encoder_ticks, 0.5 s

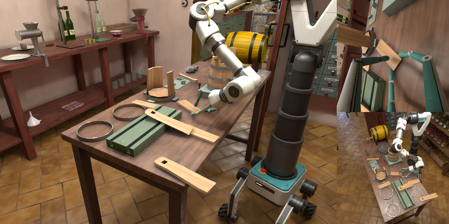R joints 74 25 -125 102 69 -106 13, 417 -293 19, -12 -78 -62, 18 59 -79, 40, tips 0 -19 197, 29 9 198, -29 9 199. Torso joints 456. Base. Camera 1208 361 517, -61 -66 -45, -73 68 0
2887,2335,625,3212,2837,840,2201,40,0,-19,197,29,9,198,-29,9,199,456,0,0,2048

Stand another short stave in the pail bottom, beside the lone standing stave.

2933,2435,650,3328,2807,896,2183,25,0,-20,196,14,8,195,-13,8,196,456,0,0,2048
